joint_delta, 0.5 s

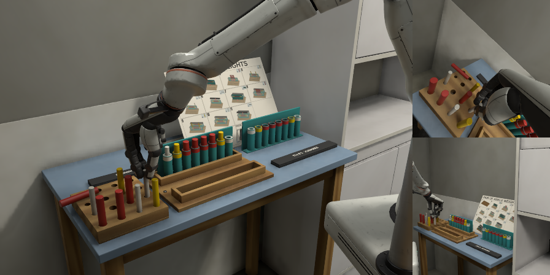R joints -68 21 103 -47 32 51, 346 589 909, 0 0 -100, 78 63 0, 0, tips 21 55 176, 33 76 178, 9 78 178, -14 57 86, -30 57 77. Torso joints 463. Base. Camera -548 593 1357, 91 -16 -38, -18 -98 -1

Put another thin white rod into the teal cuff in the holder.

R518429460585598333501t501510497i499494498m500496498r499502495l500502496 B500500500
